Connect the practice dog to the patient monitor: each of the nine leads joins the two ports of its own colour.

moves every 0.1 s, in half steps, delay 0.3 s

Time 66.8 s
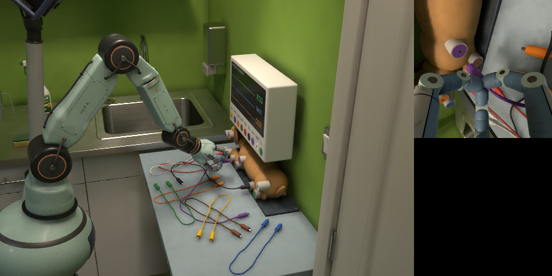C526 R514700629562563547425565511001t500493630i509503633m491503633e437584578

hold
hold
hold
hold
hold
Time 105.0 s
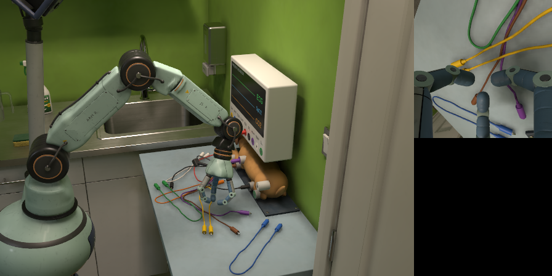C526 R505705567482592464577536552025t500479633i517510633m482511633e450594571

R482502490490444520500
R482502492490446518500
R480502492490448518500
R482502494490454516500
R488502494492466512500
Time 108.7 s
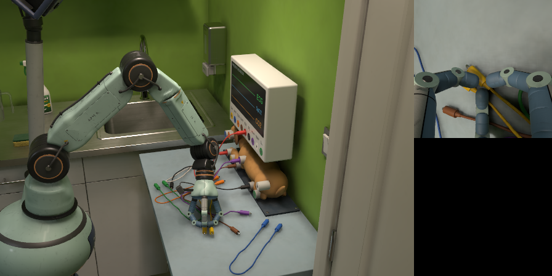C526 R499718551501580440500560580012t500486633i512506633m487506632e451596574

Rt500505498i495499497m504499497
Rt500505498i494498497
R500506500
R500506500i495498497
R500504500
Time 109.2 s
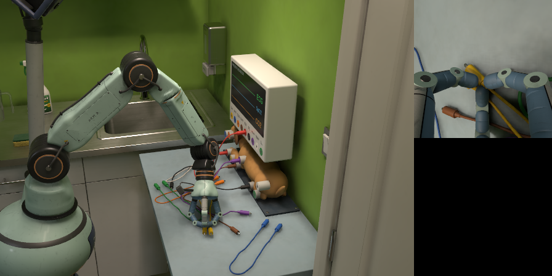C526 R499718551501580439500561580008t500485632i510504632m491504632e451596574

hold
R500500500
R500498500
R500490500
R500480500m505499497
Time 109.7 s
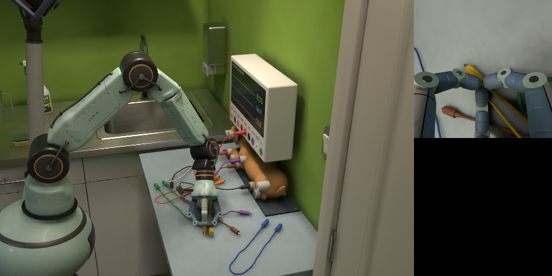C526 R499718551500580439500561580006t500487630i509504632m490504632e451596574

R498470500t500501500i495498497
R498464498
R500470500
R500478500t500501500
hold
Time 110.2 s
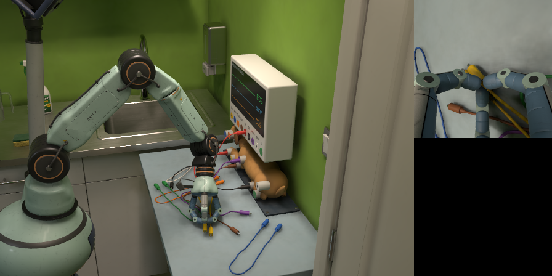C526 R499714551500580439500561580005t500488631i509504632m490504632e449593574

hold
R500500500
Ri494498497m505498497
R500498500t500502499i493497496m507498496
R500488502500498500500t500506497i489495492m511495492
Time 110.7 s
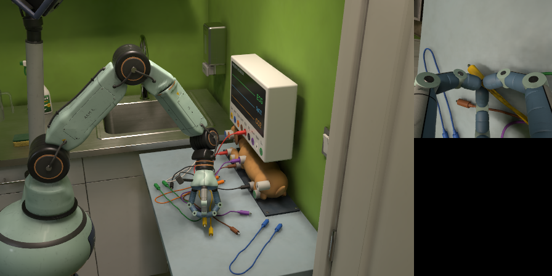C526 R499709551500580439500561580005t500489631i509504633m490504632e446591573

R500476508500494500500t500507496i486494489m514494490
R499460530500484500500t500506497m514494490
R501448554498472498500
R500448580498458496500t500506497i485494489m514494489
R498450600498448496500
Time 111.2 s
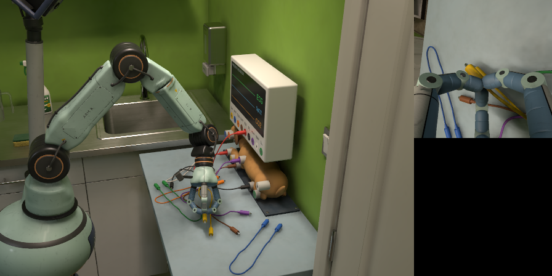C526 R499705553503580440497560580002t500492629i509503632m491503632e444589573

R497450610496442496500
R499450612496440496500
R499452610498442496500
R499452610498442496500
R499452608496442496500
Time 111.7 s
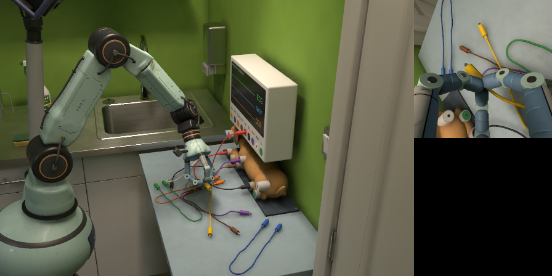C526 R499690578532577445465563569001t500492630i508503633m491503633e430580578

R501450608496440496500
R501452608498440496500
R501454608498442496500
R501452610498440496500
R501458610498440496500
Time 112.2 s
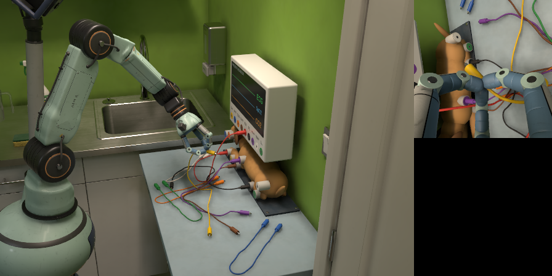C526 R500677609560574469436567538001t500493629i508503633m491503633e418574580

R503468610498440494500
R504488602498444494500
R504524582496454496500
R503560558496468496500
R503592532496482498500
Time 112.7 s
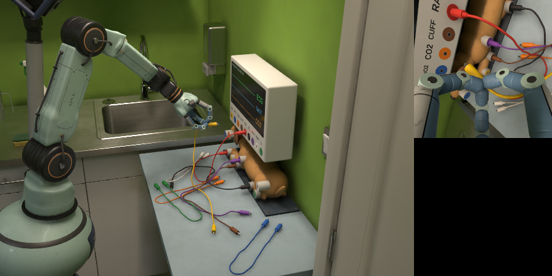C526 R500666640571570504430571497001t500493629i508503633m491503633e412572580

R502614512
R502622502
R502620500504500500500
R508604502504498500500
R518584506504498502500
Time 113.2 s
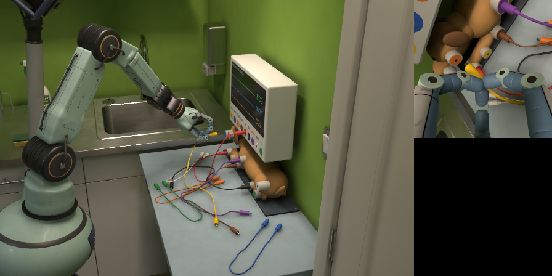C526 R501687652570569516433572480001t500493629i508503633m491503633e420579591

R530558509504498502500
R540536509
R532520507
R522510505
R512504504
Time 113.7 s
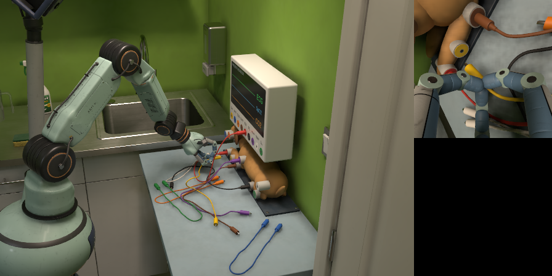C526 R506711654569570519433572481001t500493629i508503633m491503633e433593602

hold
R500498500
hold
Rm515493489
hold
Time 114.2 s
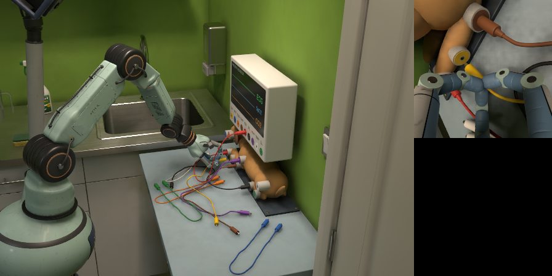C526 R510713655569570519433572481001t500493629i508503633m491503633e436597603

Rt500506497i484493488
Rm515493488
R502500498498502504500
R504498496496502508500t500507496i484493487
R508496498496502510500
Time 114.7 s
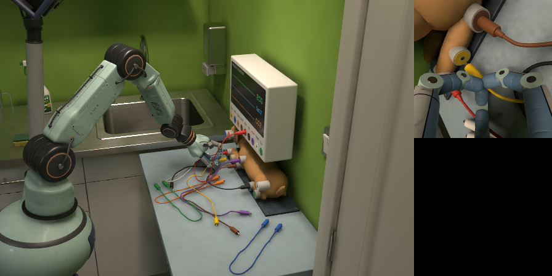C526 R510713655569570519433572481001t500493630i508503634m491503633e436597603

R510496502498500510500
R510500506500500508500
R510504506
R512506506
R512502504
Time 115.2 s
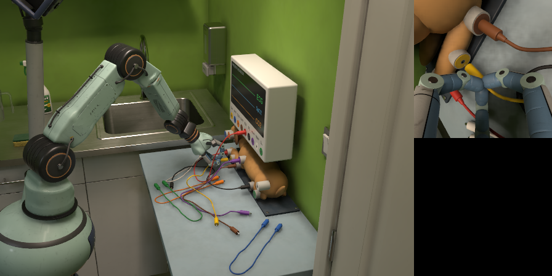C526 R512712655564575517428566480001t500493630i508503634m491503633e436597602

R518498504m516492487
R524500505
R528502507
R530502509
R532502509
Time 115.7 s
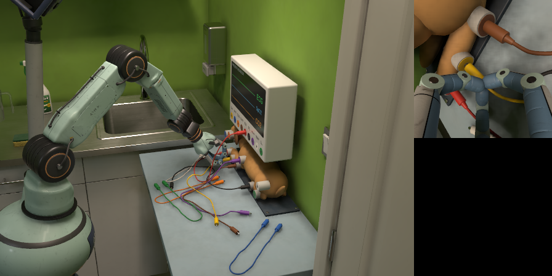C526 R514713656563576517427565481000t500494629i508504634m491504634e438598603

R534504509
R530504509
R520506506m515489489
R512506504
R504506502
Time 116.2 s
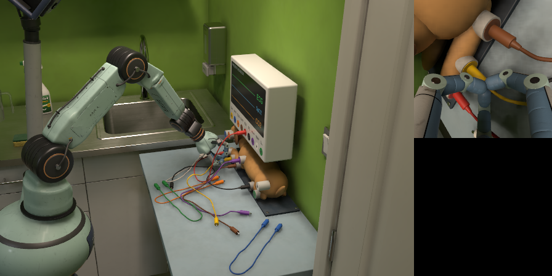C526 R516712656563576517427565480001t500497628i509507632m491507632e439599603

R500506500
hold
hold
hold
Rt500503498i485492489m513492489
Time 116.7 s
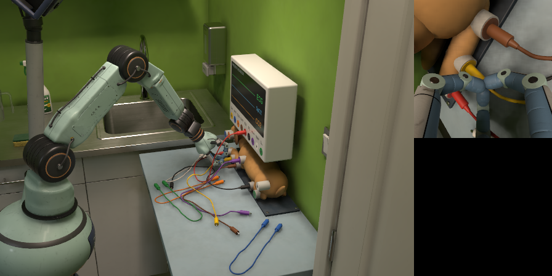C526 R515713656563576517427566481001t500495629i509505633m492505633e438599603

R502504502t500496500i495498494m505498494
R500502500t500488503i505504498m494504498
R498502500t500486504i509507500m491506500
R494500498t500487504i510507501m490507501
R488498498i506504501m494504501
R478486495t500498500
R470472493t500501500
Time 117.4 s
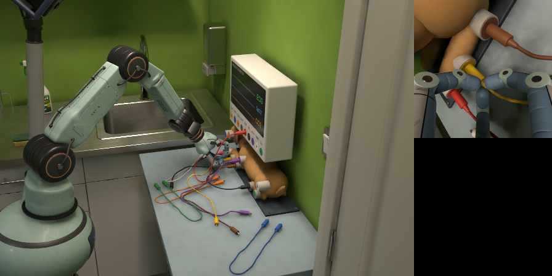C526 R515713656563575517427566481013t500485631i512507631m488507631e438598603

R466452489
R466430489498500498500
R476406493496502498500
R488392496
R494384496
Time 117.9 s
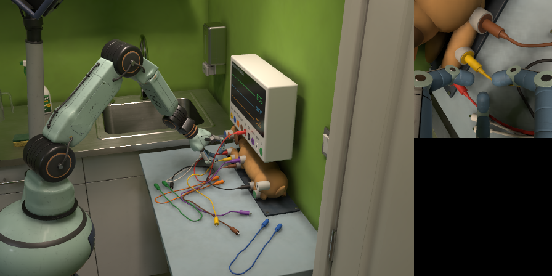C526 R509707654563575517427566481026t500479633i518511632m482511632e433592600

R496382496502504502500m500499500
R492396494506514506500
R486412488510526510500
R478444479514540516500
R473472473516550520500
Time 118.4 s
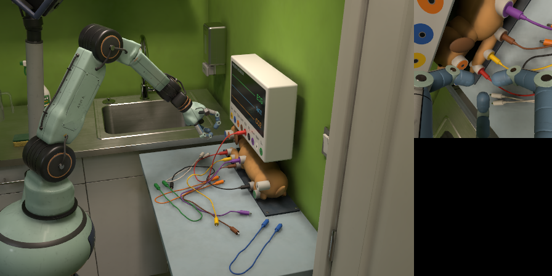C526 R505677653564575515427566482026t500480633i518511632m482511632e421578588

R469498471516556520500
R469518471516558520500
R471532469516558520500
R471540467516558520500
R471542469516556520500
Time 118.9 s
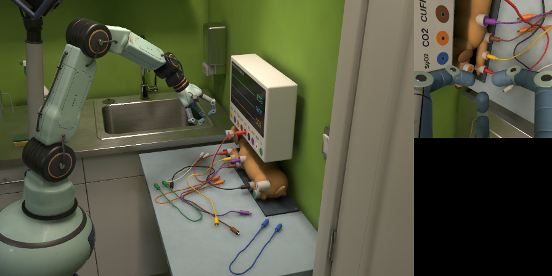C526 R498664646556583502418554520025t500480633i518511632m482510632e415574583

R469542469518556520500
R471544467518558520500
R471546467516558520500
R469550467516556520500
R469552467518556520500
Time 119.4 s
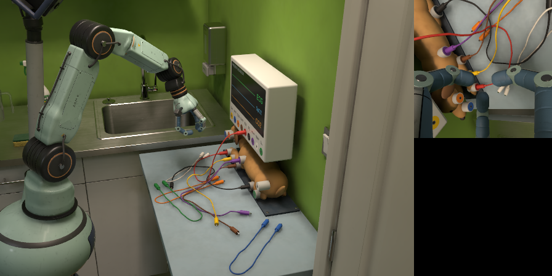C526 R489675638536593491435532569025t500480633i518511632m482510632e417575584

R471552467518556520500
R471552469516554520500
R475556473514548518500
R481560478512538514500
R488554486508524508500
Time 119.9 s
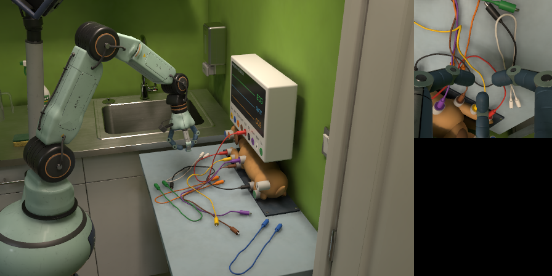C526 R480689629512599493478510597025t500480633i518511632m482510632e421576583

R494538494504510504500
R496522498
hold
hold
hold
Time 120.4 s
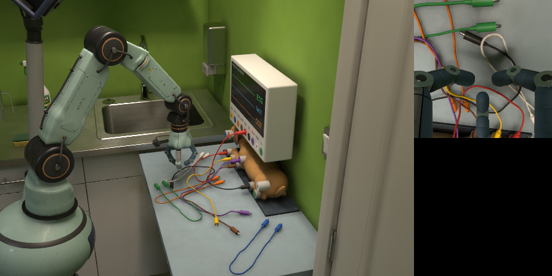C526 R475703624500600500507500600025t500480633i518511632m482510632e427579583

R500510500
R500520502
R500536504
R498548506498500500500
R498550506
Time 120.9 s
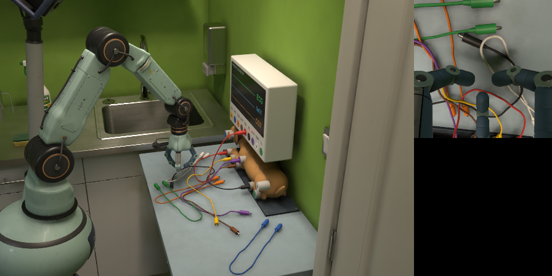C526 R475705624500600500507500600025t500480633i518511632m482510632e428580584

R500546504
R500534502
R500522500
R500510500
hold
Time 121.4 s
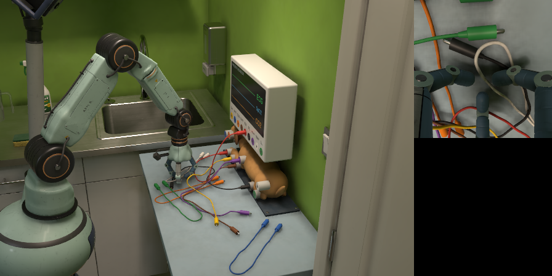C526 R475717625500600499507501600025t500480633i518511632m482510632e433586589

Ri500499500
Rt500505500i496497500m504498500
R500502500
Rt500505500i496498500m504498500
R500502500t500504500i496498500m504498500
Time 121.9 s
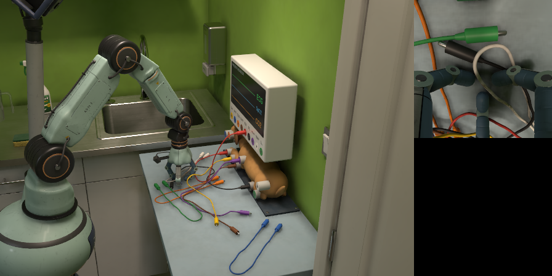C526 R475719625500600499507501600025t500480633i518510632m482510632e435587590

Rt500504500i496498500m504498500
Rt500504500i496498500m504498500
Rt500504500i496498500m504498500
Rt500504500i496498500m504498500
Rt500504500i496497500m504498500
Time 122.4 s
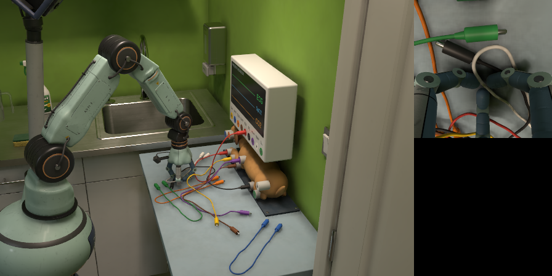C526 R475720625500600499507501600010t500488632i512507632m488507632e435588590

Rt500505500i496497500m504498500
Rt500501500i498498500m505497500
Rt500500499i500499499m505497499
Rt500502498i498498498m502499498
Rt500506497i494497496m505498496
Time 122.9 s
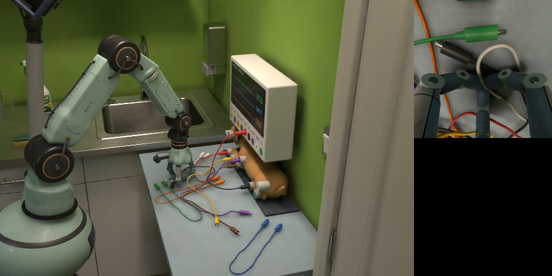C526 R475719625500600499507501600003t500492633i509506633m491505633e435587590

Rt500508496i491495494m507496494
Rt500508495i490494493m508495493
Rt500506496
hold
hold
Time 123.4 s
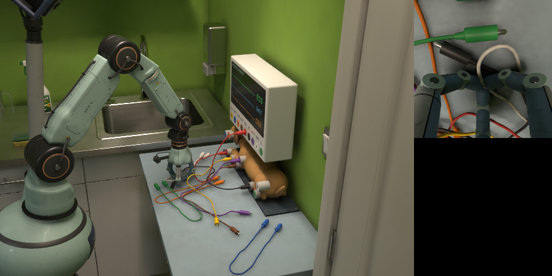C526 R475719625500600499507501600001t500493632i509505632m492504633e435587590

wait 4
R496500498
R490496494
R482488490m508496494
R474482485
R468478483
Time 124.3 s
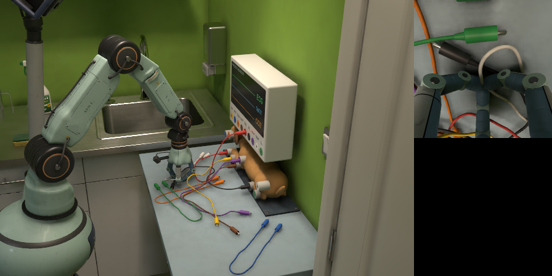C526 R474720625500600499507501600000t500494631i508505632m492504632e435587590

R466474483
R462470485
R458464487
R458460489
R458458489
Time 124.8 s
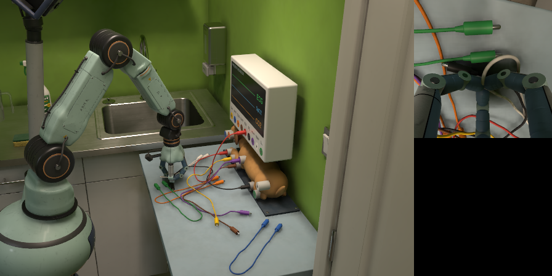C526 R468714621500600499507501600000t500494631i508505632m492504632e429582586

R456456489
R456456489
R456458489
R456458487
R458458487
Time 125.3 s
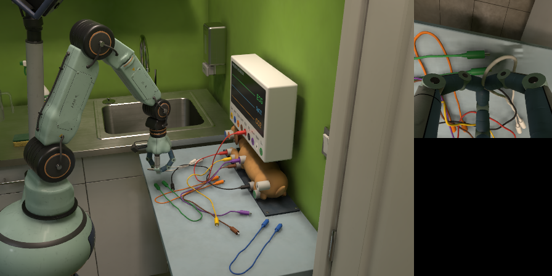C526 R456703618500600499507501600000t500494631i508505632m492504632e417573578

R458458489
R460454491
R468452495
R480448502
R492442506i492495494
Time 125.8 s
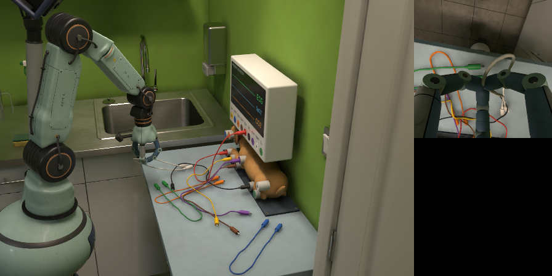C526 R444691614500600499507501600000t500494631i508505632m492504632e404567568

R500438510
R502436512
R504434514
R504436514
R506434514
